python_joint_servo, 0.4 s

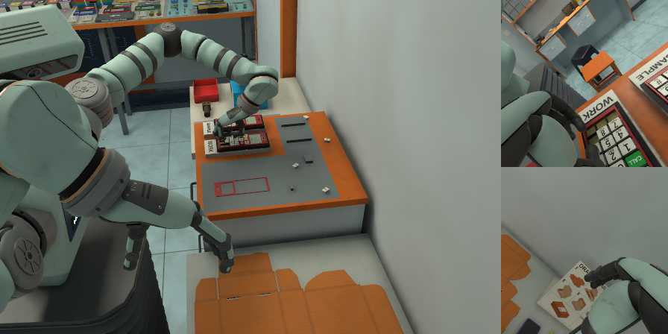R joints 27 116 28 102 149 -114 67, 364 -375 1307, 0 0 -100, 100 0 0, 81, tips 13 -10 103, 18 89 104, 3 90 105. L joints 89 82 -92 95 -103 127 -1, 386 377 963, -2 9 -100, 97 26 0, 11, tips 14 -22 91, 15 -54 92, 5 -37 59. Torso joints 241. Base. Camera 448 -695 1666, 0 80 -60, 100 -2 -4
right.servo_j([0.474, 2.020, 0.486, 1.783, 2.605, -1.997, 1.170])
right.gripper.move(0.081)
right.move_thumb(0.013, -0.010, 0.103)
right.move_index(0.018, 0.089, 0.104)
right.move_middle(0.003, 0.090, 0.105)
left.servo_j([1.549, 1.426, -1.612, 1.658, -1.791, 2.224, -0.012])
left.gripper.move(0.011)
left.move_thumb(0.014, -0.022, 0.091)
left.move_index(0.015, -0.054, 0.092)
left.move_middle(0.005, -0.037, 0.059)
torso.move(0.241)
base.move(0.000, 0.000, 0.000)

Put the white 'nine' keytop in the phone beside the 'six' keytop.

right.servo_j([0.475, 2.020, 0.486, 1.784, 2.606, -1.998, 1.171])
left.servo_j([1.457, 1.276, -1.414, 1.393, -1.550, 2.089, 0.508])
left.gripper.move(0.012)
left.move_index(0.014, -0.056, 0.091)
left.move_middle(0.005, -0.037, 0.062)
